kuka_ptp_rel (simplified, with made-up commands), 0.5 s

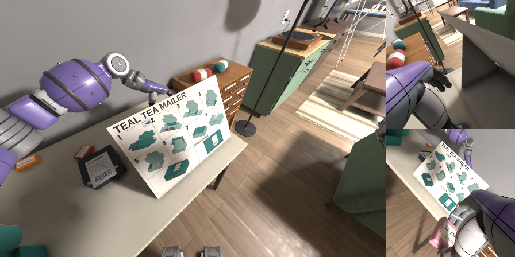R joints 98 116 -57 117 135 -79 -55, 287 -389 323, 0 0 -100, 50 87 0, 45, tips 15 15 124, 21 75 125, 4 75 125, -12 75 121. L joints 95 40 -66 79 96 -66 -18, 575 119 155, -19 -13 -97, -61 80 2, 86, tips 15 4 124, 21 -97 125, 4 -97 125, -12 -98 122. Torso joints 422. Base. Head 0 50. Camera 167 0 519, 64 0 -77, 0 -100 0

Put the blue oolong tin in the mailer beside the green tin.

R: PTP_REL {A1 -0.04, A2 0.02, A3 -0.15, A4 0.10, A5 -0.06, A6 0.13, A7 -0.04}
R: GRIP(30.0)
L: PTP_REL {A1 -4.67, A2 -3.81, A3 -0.59, A4 -11.62, A5 3.76, A6 1.91, A7 -15.96}
L: GRIP(85.7)
SET_torso({t1 0.8})
